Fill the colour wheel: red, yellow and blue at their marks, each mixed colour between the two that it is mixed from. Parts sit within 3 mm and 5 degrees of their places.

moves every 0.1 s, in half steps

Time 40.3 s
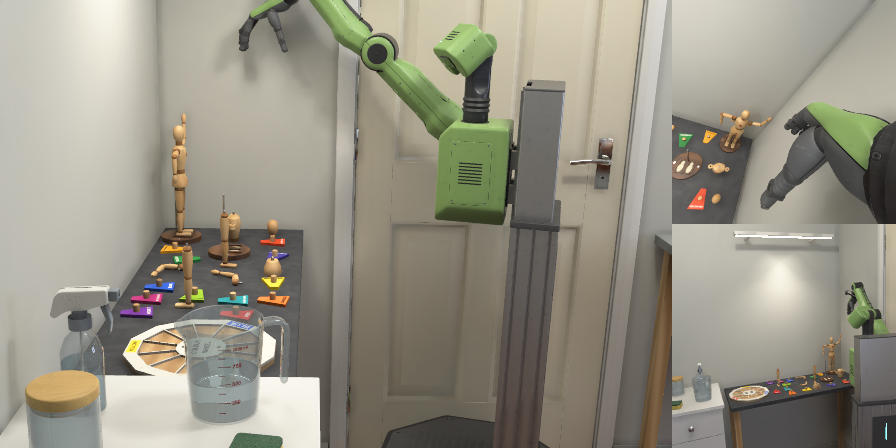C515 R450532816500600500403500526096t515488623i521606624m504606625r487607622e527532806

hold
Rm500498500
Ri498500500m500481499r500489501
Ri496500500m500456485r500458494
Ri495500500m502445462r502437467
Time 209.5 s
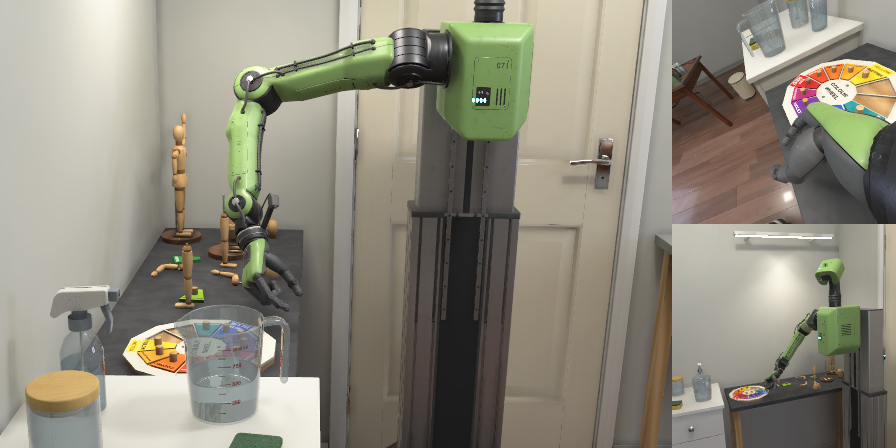C515 R476644646574565481453529417021t515521624i515573625m506543574r490540566e456550717

B500500425
B500500428
B500500434
B500500439
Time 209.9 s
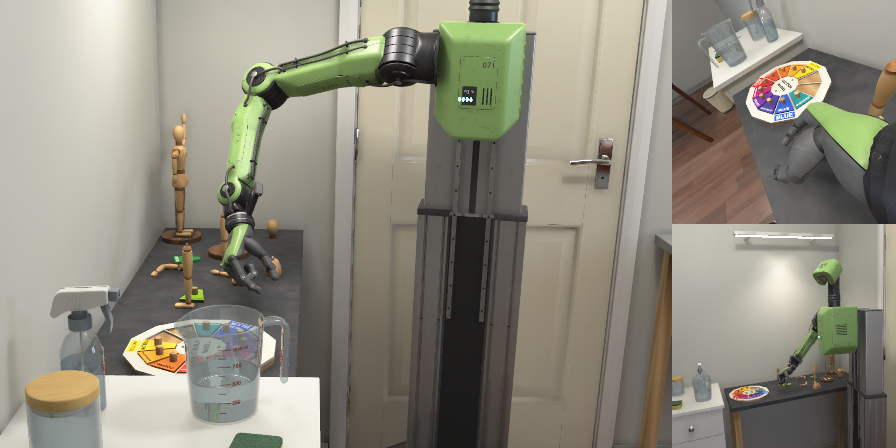C515 R462644670568565466437529428021t515521624i515573625m506543574r490540566e457550744

B500500445
B500500452
R502500498 B500500459
B500500467
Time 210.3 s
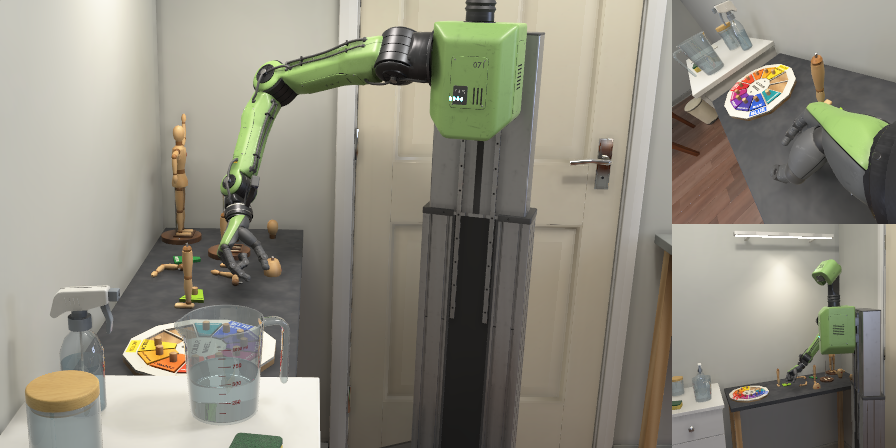C515 R456644687563565457427529438021t515521624i515573625m506543574r490540566e462550762

B500500475
B500500484
R499498496 B500500492
hold
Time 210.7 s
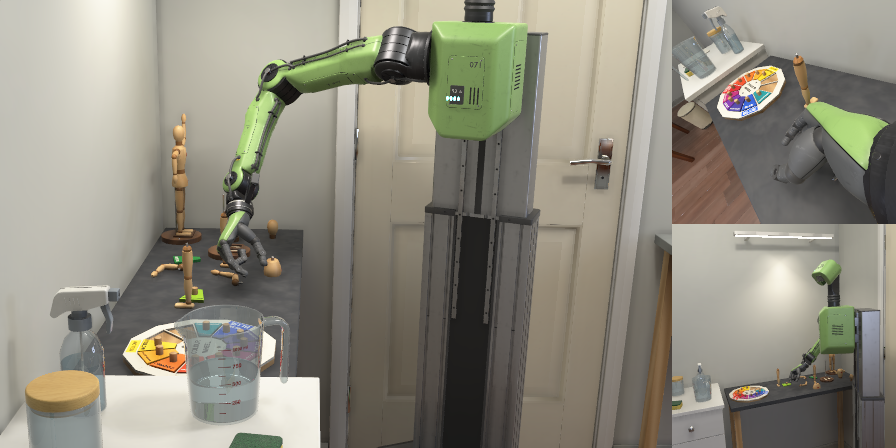C515 R454644692561565454424529441021t515521624i515573625m506543574r490540566e465550768

hold
hold
hold
R479494505502488510500
R455490511501476522500
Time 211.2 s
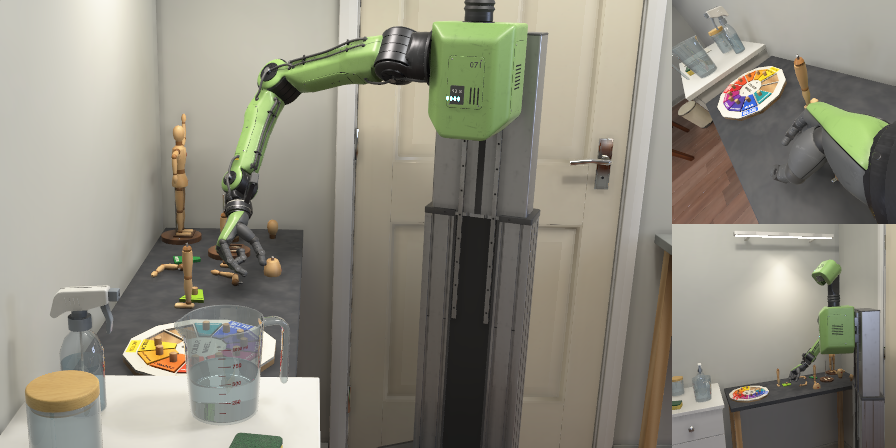C515 R453644692560567456426527439021t515521624i515573625m506543574r490540566e464549767

R434490520500472528500
R420490533500476528500
R416490545499488522500
R419494553498502514500
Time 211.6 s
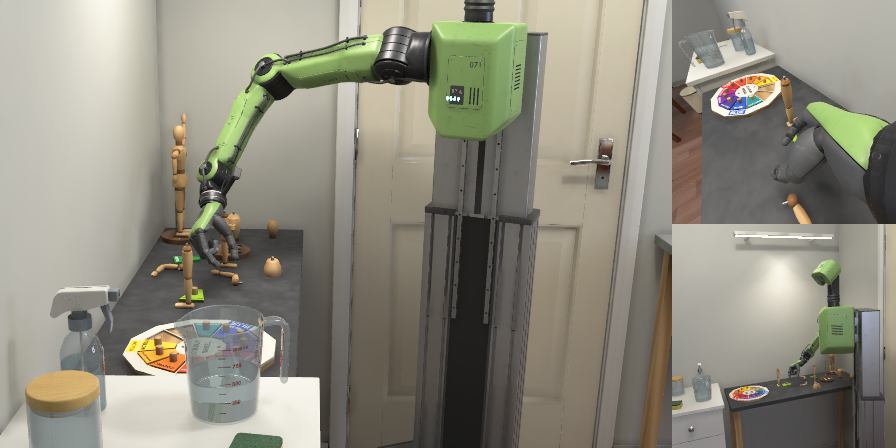C515 R436642699552578466433514427021t515521624i515573625m506543574r490540566e461547764

R426498560499514506500
R432502567498522502500
R436506573498526500500
R443508578498528500500
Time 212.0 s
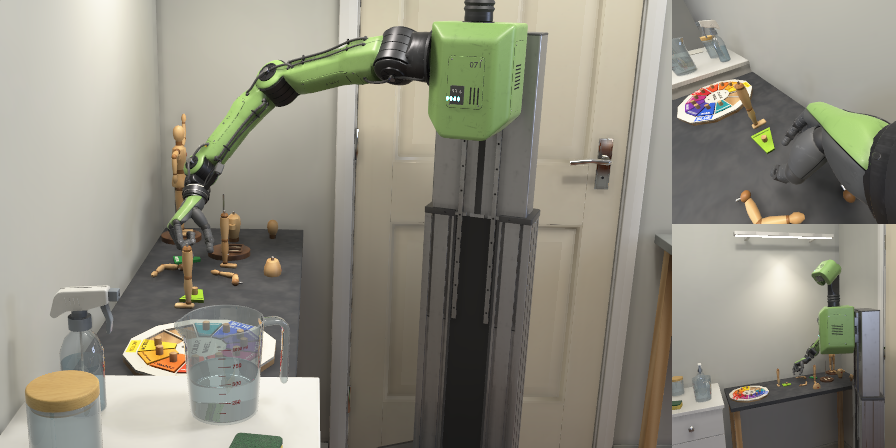C515 R420642713545579458423510438021t515521624i515573625m506543574r490540566e464551767

R451512587500530500500
R458516592500532500500
R466520596502532500500
R473520601505530503500
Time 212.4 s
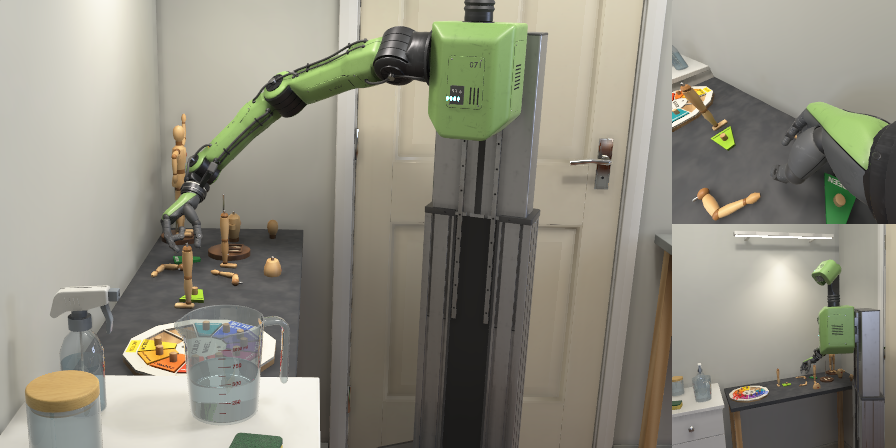C515 R410645733534579449410511457021t515521624i515573625m506543574r490540566e469558770

R477518601507524507500
R482514594511518508500
R490508577511512506500
R492502554509506507500
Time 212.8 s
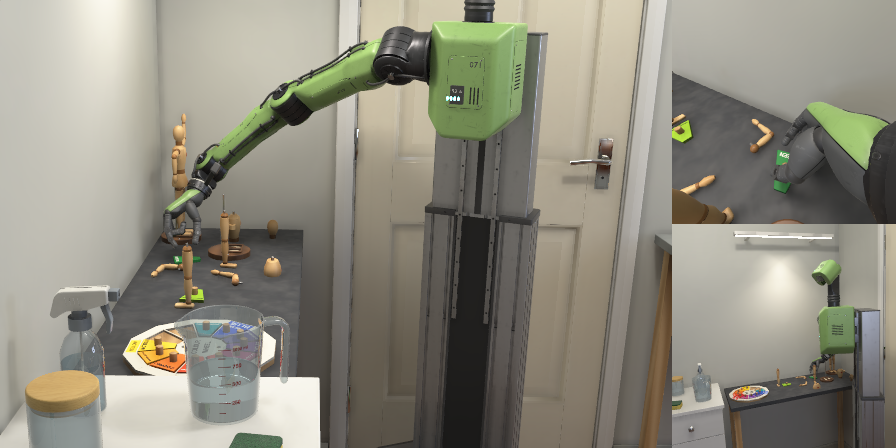C515 R406648753523584450405509471021t515521624i515573625m506543574r490540566e472563771

R496500527
hold
hold
hold
R501510496502500502500t500504500i500496500
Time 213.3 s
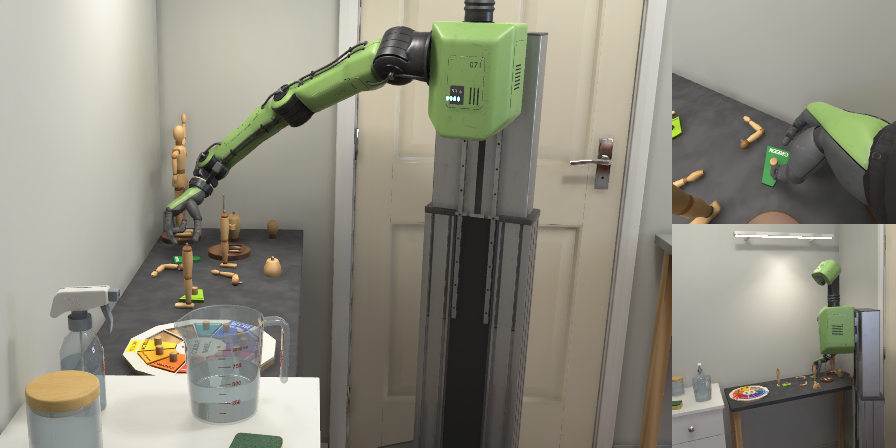C515 R405649757521585452404507472021t515521624i515573625m506543574r490540566e473564771

R505522491503500506500t500505500i500495500
R506528487503502506500i500495500
R504526487503502506500t500504500i500495500
R504522489503502506500t500504500i500495500
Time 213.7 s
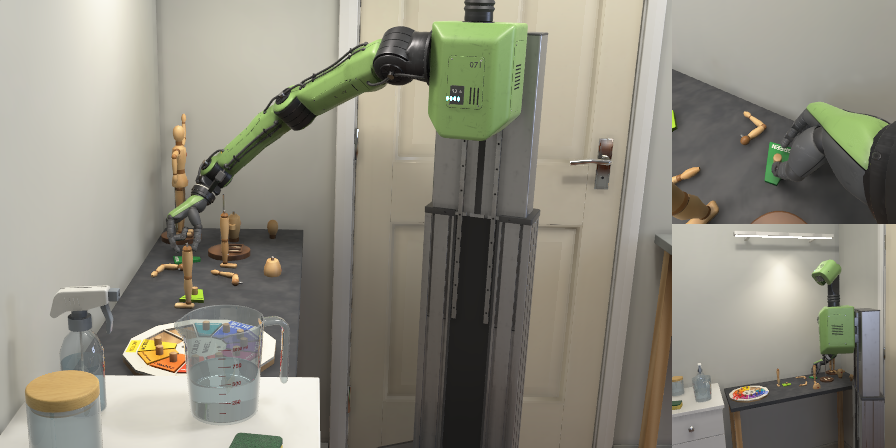C515 R406654755517587453404504473014t515527624i515567626m506543574r490540566e474566771

R503516493t500504500i500495500
Rt500504500i500494500
R502502500t499504500i500494500
Rt500504500i501494500
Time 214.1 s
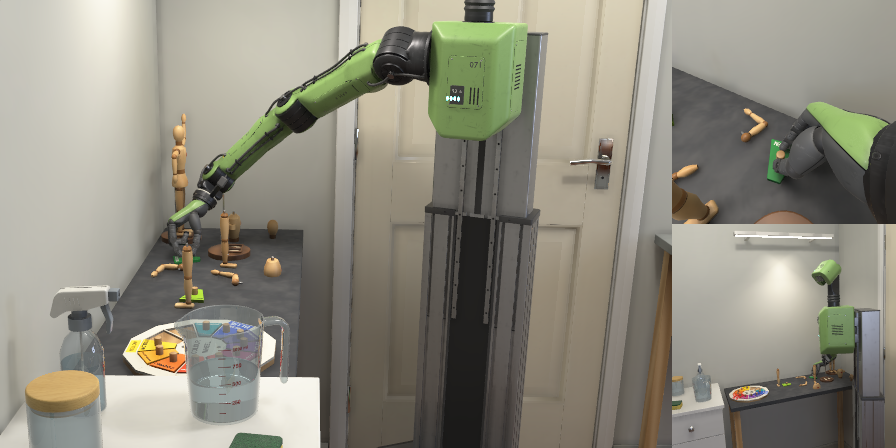C515 R406656754515588454403503474005t515531624i515560626m506543575r490540566e475568771

Rt500504500i501494500
Rt500501499i500497499
Rt501506498i501492497m500500498r500500499
Rt501511496i502489495m500500497r500500497
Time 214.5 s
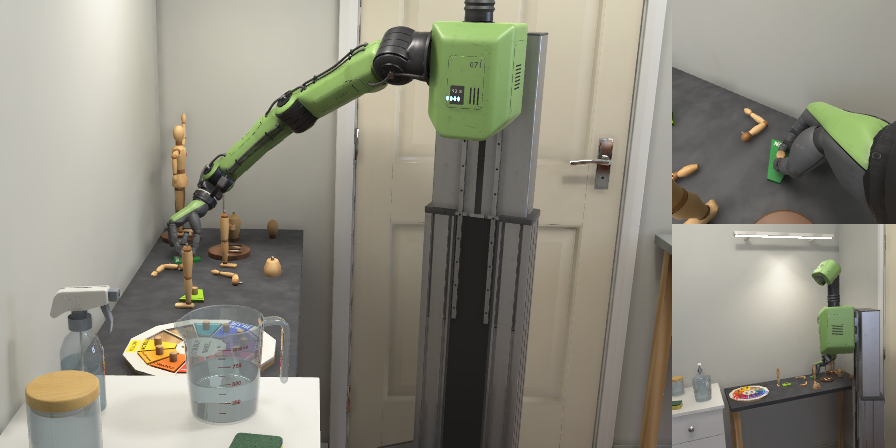C515 R406656754515588454404503474003t515532624i516557626m506543574r490540566e475568771

Rt501514496i502488496m500500497
Rm500500497r500500497
Rm500500497r500500497
R500500502i502488495m500500497
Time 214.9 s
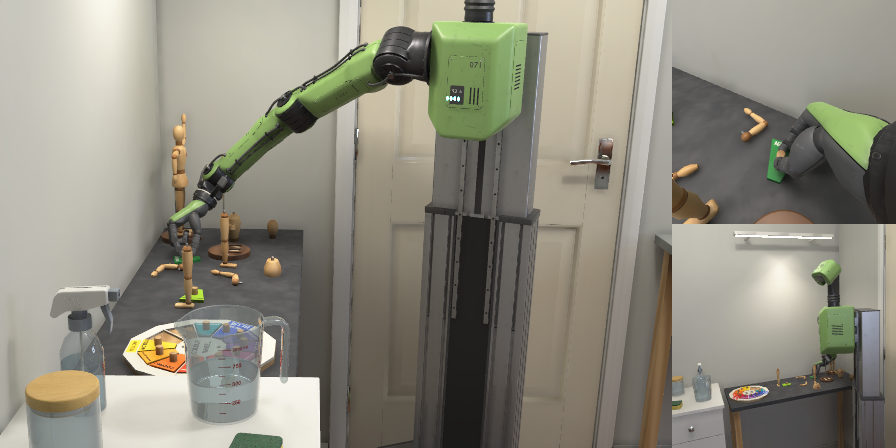C515 R406656754515588454404503474002t515534624i516557626m506543570r490541562e475568771

Rm500500497r500500497
R500500500
Ri502488496m500500497r500501497
R503488491497496496500
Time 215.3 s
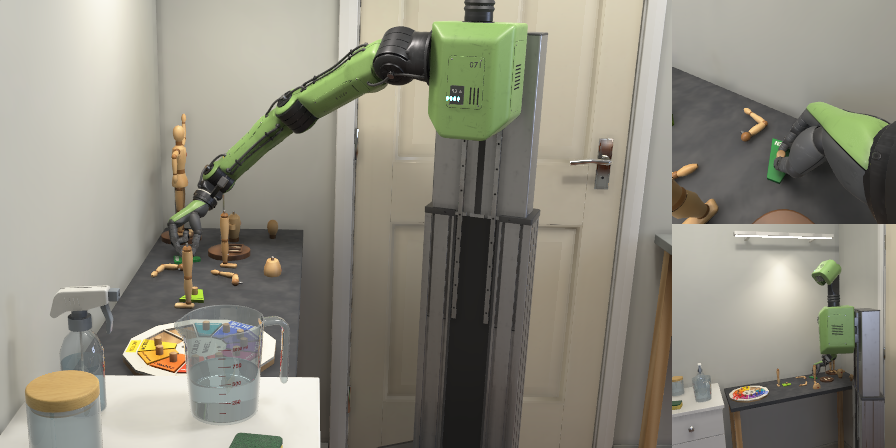C515 R406656754515588454403503474002t515533624i516557625m506544567r490541558e475568771

R509466480490490487500m500500497r500501498
R514452457484490476500
R513450427479498467500
R507460404481506467500m500501498r500501499
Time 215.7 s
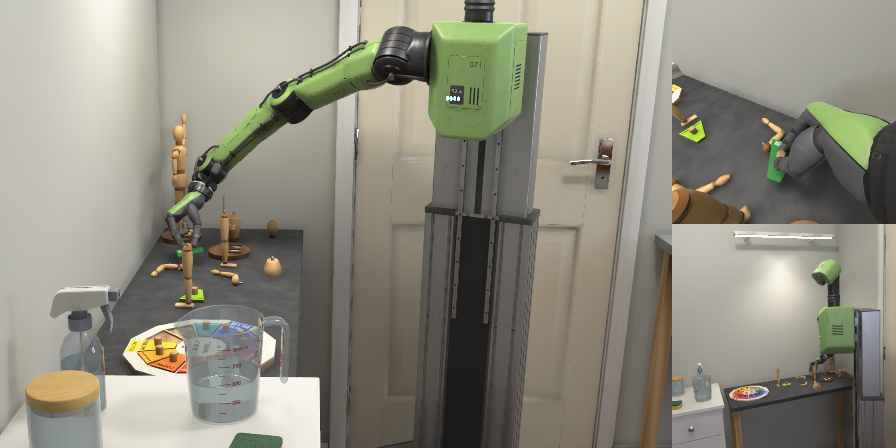C515 R409647744531578446406515469002t515534624i516557625m506544564r490542557e471561771

R498474393486512474500
R489484390490516485500
R483488389493516495500
R481488392496516503500
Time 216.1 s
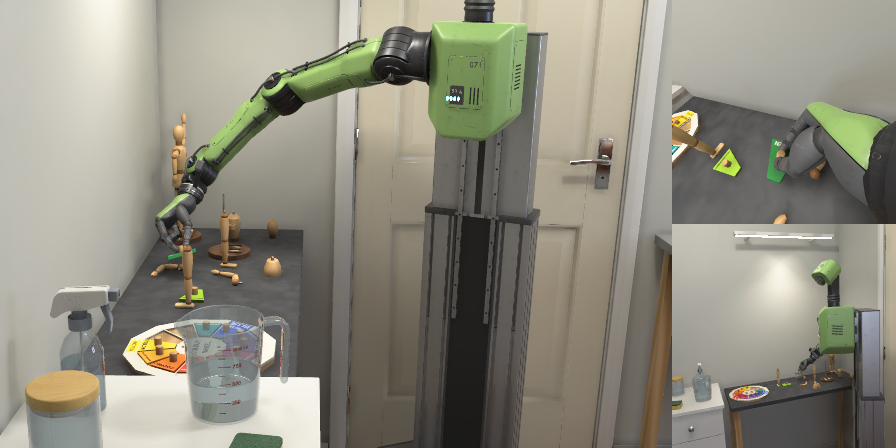C515 R407643720534569436406525477002t515534624i516557625m506545563r490543556e466556768

R481484394499518508500
R482480400502518512500
R484474407504516516500
R485472419507514519500
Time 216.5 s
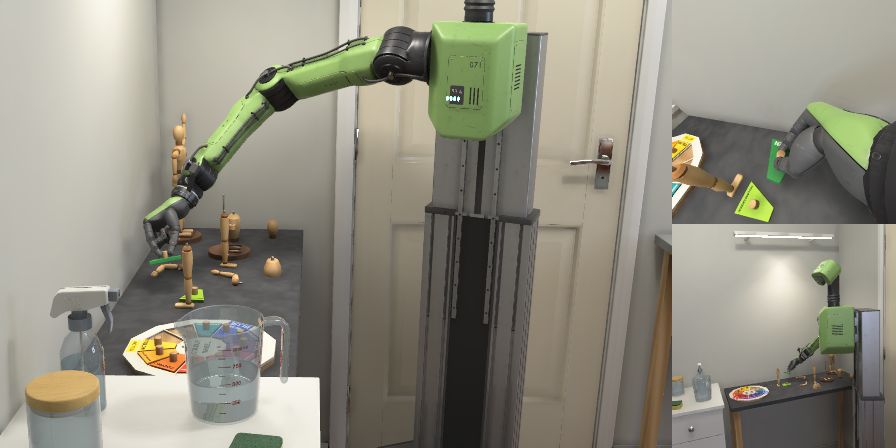C515 R403639698520572433402518489002t515534624i516557625m506545563r490543556e463553764

R489468429508512523500
R493468440510512525500
R495468452514510526500
R496470464516506526500
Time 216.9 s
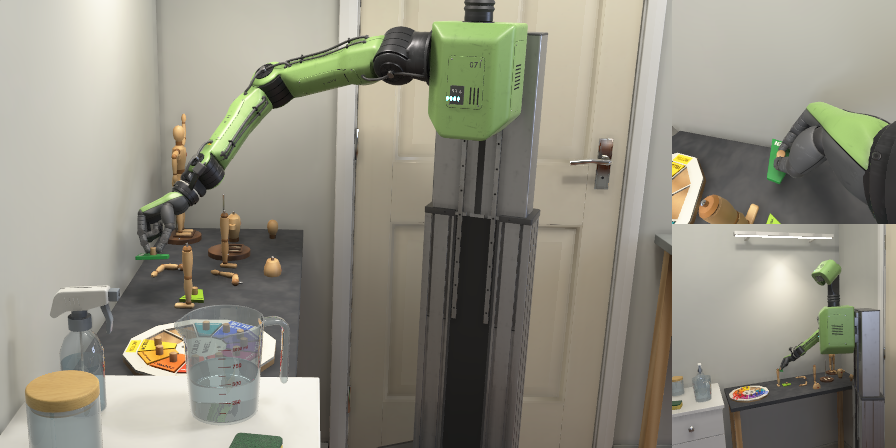C515 R400632684501579439400500498002t515534624i516557625m506545563r490543556e460551761

R498474472514498522500
R499482482508496515500
R499492492
hold
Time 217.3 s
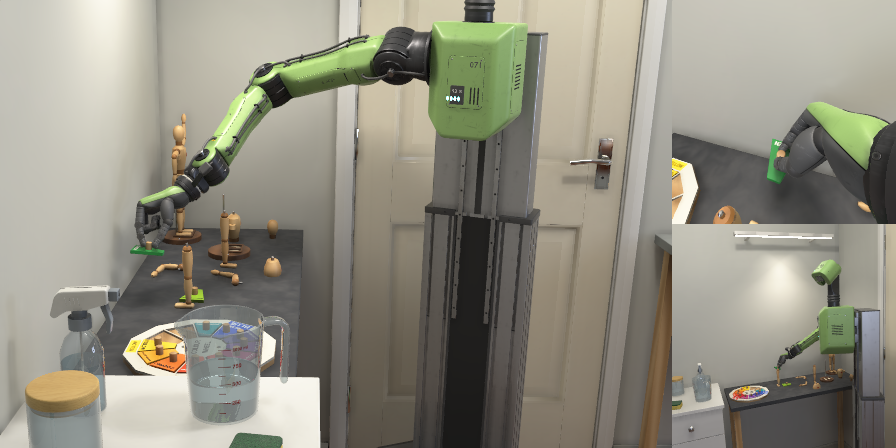C515 R400628680492583445401489497002t515534624i516557625m506545563r490543556e460551760

hold
hold
B500500503
B500500514
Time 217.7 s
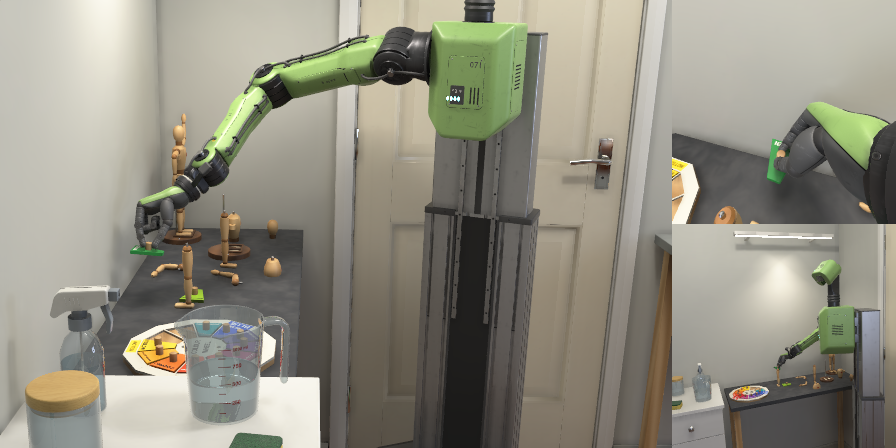C515 R400628679493583444401489496002t515534624i516557625m506545563r490543556e460551760

B500500530
R502500498 B500500546
R503500495 B500500558
B500500565
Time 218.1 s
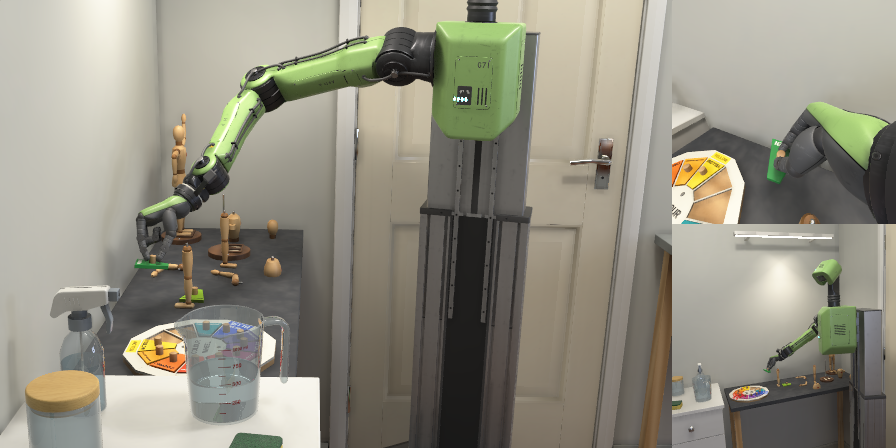C515 R408628653501583444402489482002t515534624i516557625m506545563r490543556e456552745

R502498498 B500500569
R502498500 B500500570
B500500567
B500500559
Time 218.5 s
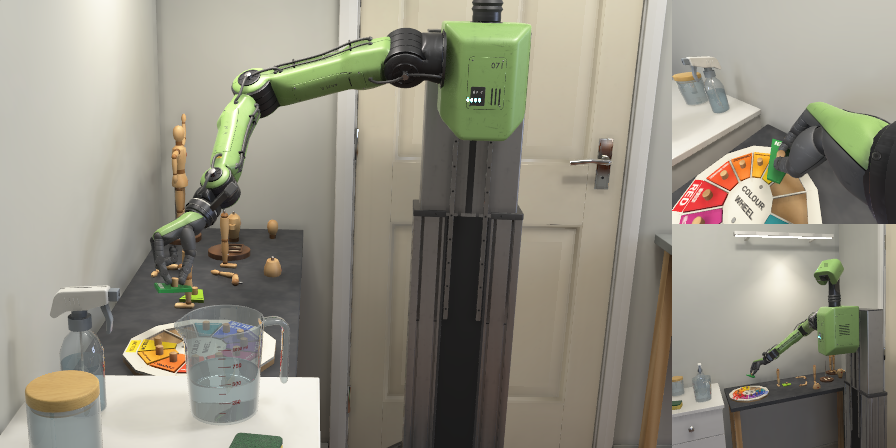C515 R426628619513583445408489462002t515534624i516557625m506545563r490543556e454552718

B500500548
B500500535
R498500502 B500500519
R496500503
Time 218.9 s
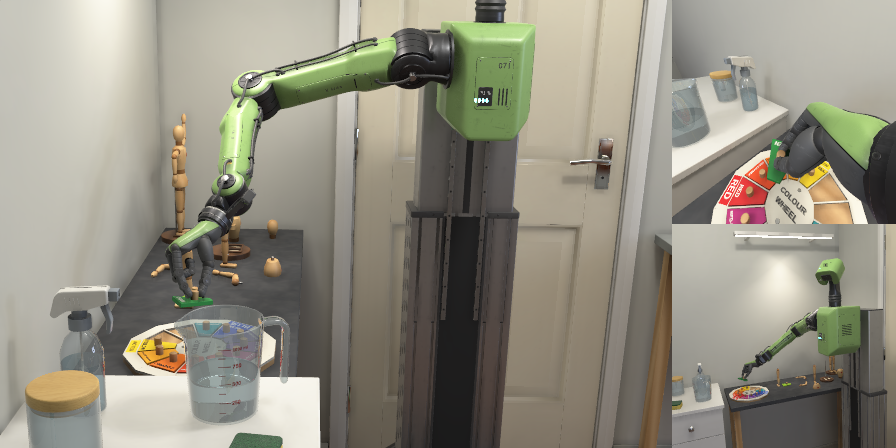C515 R436628606518583447412489454002t515534624i516557625m506545563r490543556e455552704

hold
Rt502512496
hold
hold
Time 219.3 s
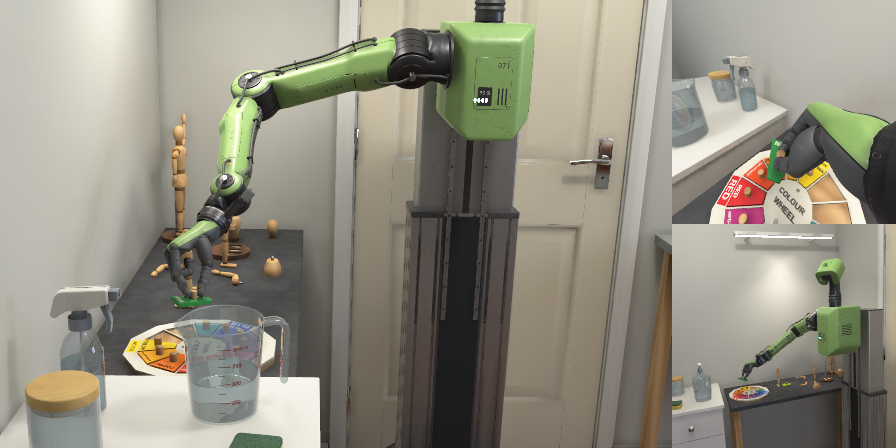C515 R436628606518583447412489454002t516534624i516557625m506545563r490543556e455551705

R480498503496514501500
R457498507494532501500
R439500513492546501500
R433502523490556502500
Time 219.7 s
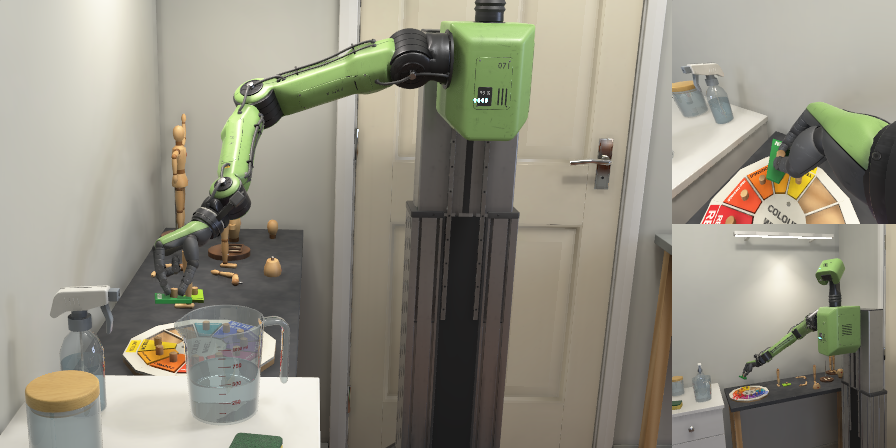C515 R425628609502580440403487479002t516534624i516557625m506545563r490543556e457556706

R438506530490562500500
R449510534492564499500
R463512538493564497500
R480516540495562495500
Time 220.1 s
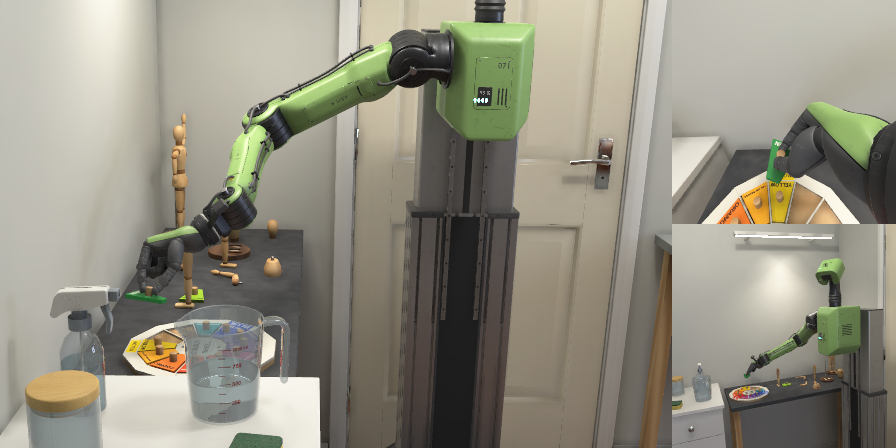C515 R414631616474576441404489527002t516534624i516557625m506545563r490543556e462568705

R496520541497562494500
R510524541501560492500
R530528538504560487500
R546534535508558485500
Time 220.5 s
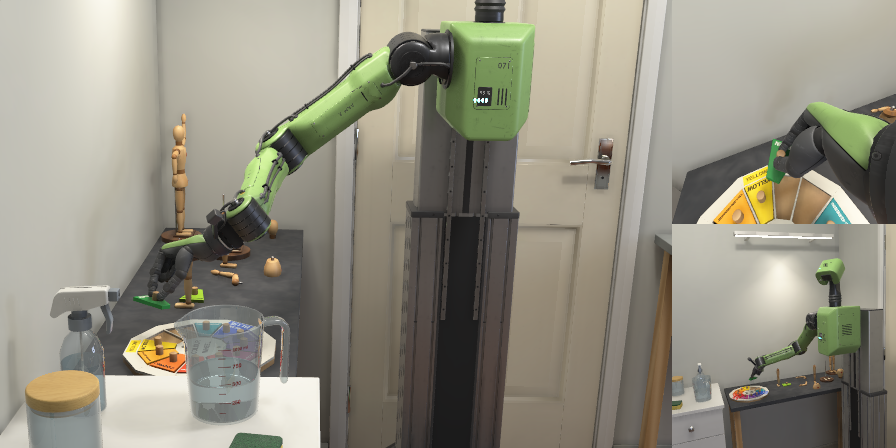C515 R417637625457580458426495567002t516534624i516557625m506545563r490543556e469581700

R561544529509552480500
R564552520507544481500
R544550511503526483500
R519542503500510490500
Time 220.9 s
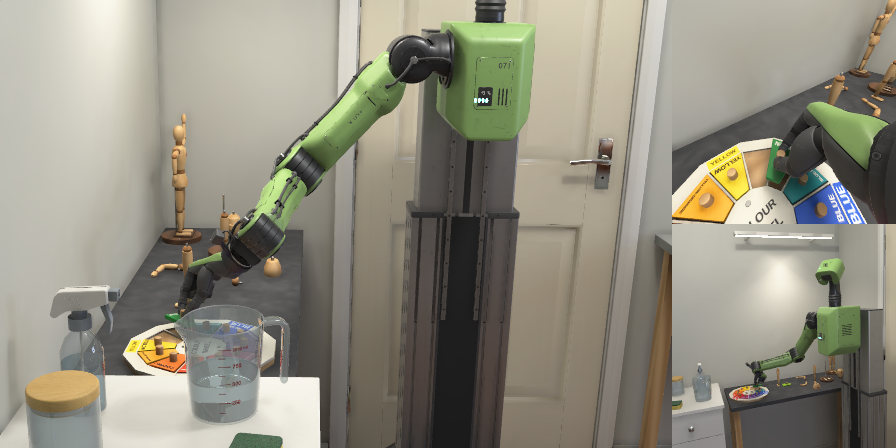C515 R428648630459587473445500584002t516534624i516557625m506545563r490543556e479591691

R504524501
R500508502
hold
hold
hold
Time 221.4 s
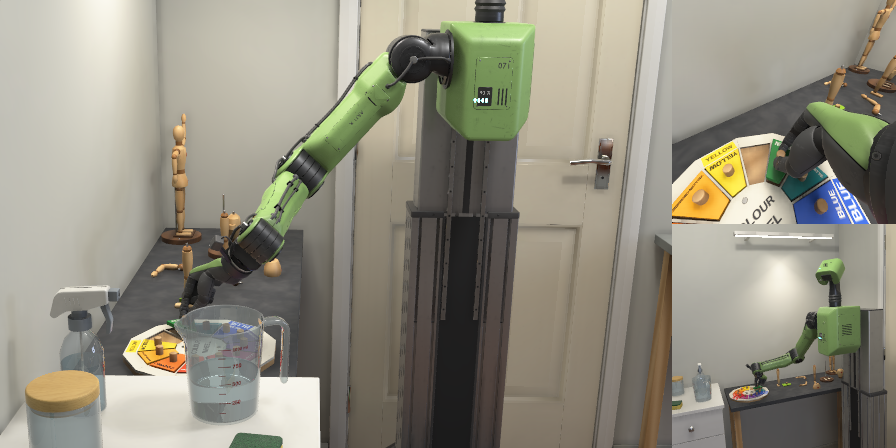C515 R428650630459587473446501584002t516534624i516557625m506545563r490543556e480592690

hold
hold
R500498498
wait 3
R498504500504498497500
